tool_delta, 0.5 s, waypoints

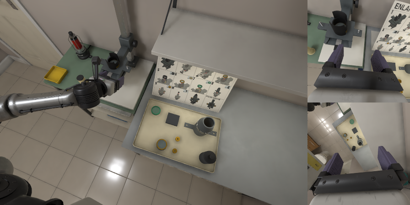R 144 107 308, -12 99 12, 61 -2 79, 94. L -181 540 358, 28 57 77, 94 0 -34, 74. Base. Head 24 66. Camera 818, 0 91 41, 100 0 0

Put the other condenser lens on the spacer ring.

R500500500 L375650466500499500500
